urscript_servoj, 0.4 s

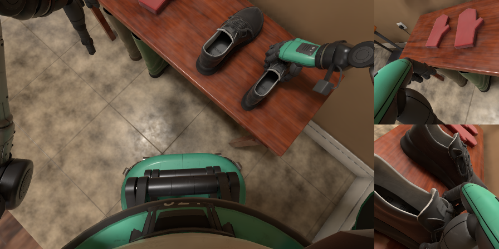R joints 4 50 4 112 70 -55 -37, 479 -305 47, 1 1 -100, 72 69 1, 47, tips 15 8 125, 22 68 126, 4 72 126, -13 75 121, -28 104 103. L joints 34 27 -13 133 17 -97 28, 529 188 202, 0 0 -100, -100 0 0, 96, tips 15 12 123, 21 -106 124, 4 -106 125, -13 -107 122, -28 -104 102. Torso joints 52. Camera 236 -4 548, 16 -3 -99, -5 -100 2
servoj([0.0697, 0.8781, 0.0729, 1.9531, 1.2174, -0.9556, -0.6520]) # right
rq_move(130) # right
set_thumb([0.015, 0.008, 0.125]) # right
set_index([0.022, 0.068, 0.126]) # right
set_middle([0.004, 0.072, 0.126]) # right
set_ring([-0.013, 0.075, 0.121]) # right
set_little([-0.028, 0.104, 0.103]) # right
servoj([0.5921, 0.4797, -0.2354, 2.3173, 0.2949, -1.7013, 0.4899]) # left
rq_move(0) # left
set_thumb([0.015, 0.012, 0.123]) # left
set_index([0.021, -0.106, 0.124]) # left
set_middle([0.004, -0.106, 0.125]) # left
set_ring([-0.013, -0.107, 0.122]) # left
set_little([-0.028, -0.104, 0.102]) # left
set_torso([0.052])

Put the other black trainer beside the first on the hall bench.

servoj([0.0671, 0.8876, 0.0858, 1.9684, 1.2221, -0.9681, -0.6374]) # right
rq_move(103) # right
set_thumb([0.015, 0.002, 0.125]) # right
set_index([0.022, 0.077, 0.126]) # right
set_middle([0.004, 0.080, 0.126]) # right
set_ring([-0.013, 0.082, 0.121]) # right
